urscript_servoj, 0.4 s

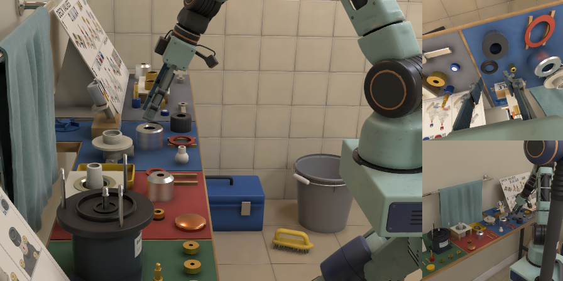R joints 49 31 4 100 28 36 -70, 498 -353 48, 42 2 -91, -5 100 0, 55. Torso joints 218. Base. Camera 466 1103 521, -7 -93 -36, -100 7 3
servoj([0.8573, 0.5357, 0.0762, 1.7437, 0.4962, 0.6258, -1.2151])
rq_move(153)
set_torso([0.218])
set_base([0.000, 0.000, 0.0000])

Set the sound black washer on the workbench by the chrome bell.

servoj([0.8798, 0.5743, 0.0939, 1.7552, 0.5147, 0.5828, -1.2552])
